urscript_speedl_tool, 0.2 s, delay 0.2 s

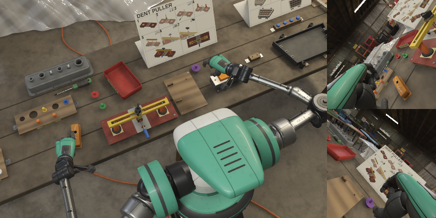R 210 1361 904, -27 91 30, -67 -40 63, 22, tips 15 21 124, 15 73 125, 6 43 74, -10 41 66, -21 39 59. L -399 1360 515, -21 92 34, -1 35 -94, 30, tips 16 -16 107, 16 -78 108, 6 -44 74, -10 -41 66, -21 -39 60. Base. Camera 1519, 0 89 45, 100 0 0

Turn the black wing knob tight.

halt
